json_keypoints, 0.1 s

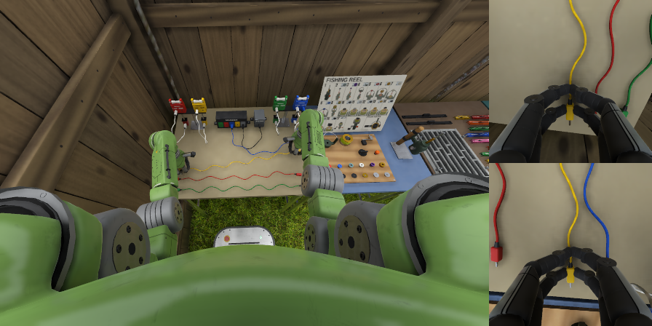R 550 -292 32, 1 1 -100, 99 15 1, 0, tips 19 -3 146, 18 6 147, -18 10 146, -18 -11 146. L 466 296 32, 1 0 -100, -99 -13 -1, 0, tips 18 3 147, 18 -6 147, -18 -11 145, -18 10 145. Base. Camera 97 -2 813, 44 -2 -90, -4 -100 0
{"right": {"points": [549.0, -292.7, 152.1, 540.4, -293.2, 32.0, 560.2, -290.2, 32.2], "thumb": [18.6, -2.6, 145.5], "index": [18.4, 5.6, 147.0], "middle": [-18.4, 10.4, 145.7], "ring": [-18.4, -11.1, 145.8]}, "left": {"points": [464.7, 296.3, 151.6, 456.2, 294.8, 31.5, 476.1, 297.3, 31.7], "thumb": [18.1, 2.8, 146.7], "index": [18.4, -5.5, 146.8], "middle": [-18.4, -11.2, 145.5], "ring": [-18.4, 10.4, 145.1]}, "base": [0.0, 0.0, 0.000]}

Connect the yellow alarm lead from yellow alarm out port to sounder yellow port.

{"right": {"points": [546.8, -287.3, 190.3, 538.2, -288.3, 70.1, 557.8, -284.6, 70.4], "thumb": [18.4, 34.4, 114.6], "index": [18.4, -46.7, 93.8], "middle": [-18.4, -40.5, 99.3], "ring": [-18.4, 40.1, 99.4]}, "left": {"points": [471.4, 288.5, 179.4, 458.8, 287.4, 59.6, 478.8, 287.6, 59.2], "thumb": [18.2, -37.3, 112.9], "index": [18.4, 46.1, 95.2], "middle": [-18.4, 38.8, 101.4], "ring": [-18.4, -38.5, 101.3]}, "base": [-0.1, 0.0, 0.000]}
